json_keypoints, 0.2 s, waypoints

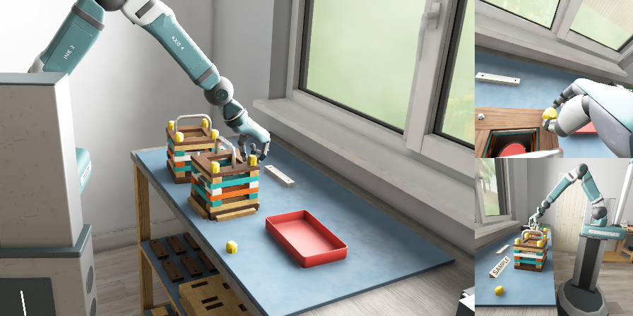R 217 -532 175, 26 7 -96, -13 -99 -11, 10, tips 14 29 124, 16 65 124, 6 44 70. Base. Camera -1079 -396 714, 92 -7 -38, -6 -100 3
{"arm": {"points": [185.7, -540.2, 291.0, 218.8, -516.9, 177.1, 214.9, -546.4, 173.8], "thumb": [14.3, 29.2, 123.8], "index": [15.7, 64.6, 124.4], "middle": [6.5, 43.7, 70.0]}, "base": [0.0, 0.0, 0.000]}

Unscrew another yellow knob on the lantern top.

{"arm": {"points": [220.4, -546.6, 295.1, 215.4, -523.8, 177.0, 220.3, -543.0, 174.7], "thumb": [18.3, 57.2, 112.8], "index": [19.7, 39.6, 114.4], "middle": [6.5, 43.7, 67.0]}}
